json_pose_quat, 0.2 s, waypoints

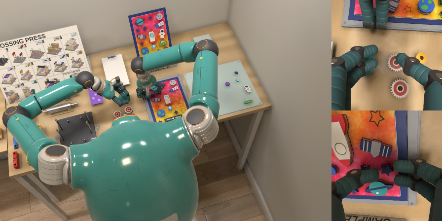R 449 -149 17, -1 -16 -99, 6 99 -16, 18, tips 0 -19 129, 12 17 130, -12 17 131. L 430 -22 75, 1 -58 -81, -100 -1 0, 26, tips 0 22 145, 12 -21 146, -12 -21 147. Base. Camera -483 -23 1381, 52 -10 -85, -26 -96 -4
{"right": {"position": [0.449, -0.149, 0.017], "rotation": [0.000, -0.032, -0.996, 0.079], "gripper": 0.018, "thumb": [0.000, -0.019, 0.129], "index": [0.012, 0.017, 0.130], "middle": [-0.012, 0.017, 0.131]}, "left": {"position": [0.430, -0.022, 0.075], "rotation": [0.215, 0.676, -0.670, 0.218], "gripper": 0.026, "thumb": [0.000, 0.022, 0.145], "index": [0.012, -0.021, 0.146], "middle": [-0.012, -0.021, 0.147]}, "base": [0.000, 0.000, 0.000]}

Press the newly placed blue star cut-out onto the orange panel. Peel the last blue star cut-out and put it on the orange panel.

{"right": {"position": [0.450, -0.161, 0.036], "rotation": [0.000, -0.034, -0.996, 0.077], "index": [0.012, 0.015, 0.130]}, "left": {"rotation": [0.212, 0.676, -0.673, 0.213], "gripper": 0.027}, "base": [0.001, 0.000, 0.000]}
